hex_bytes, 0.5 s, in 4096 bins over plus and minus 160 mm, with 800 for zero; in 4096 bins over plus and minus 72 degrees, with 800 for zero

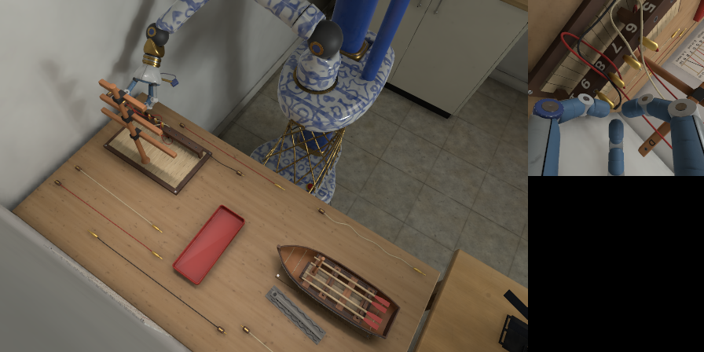R -365 1047 806, -24 61 -75, -15 -79 -59, 17, tips 0 -17 132, 14 8 132, -14 8 132. Base. Camera 1152, 5 88 47, 100 -6 0

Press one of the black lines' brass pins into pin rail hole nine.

80688D7B9B5B83D7F4E10800800800800800800800800800800800800
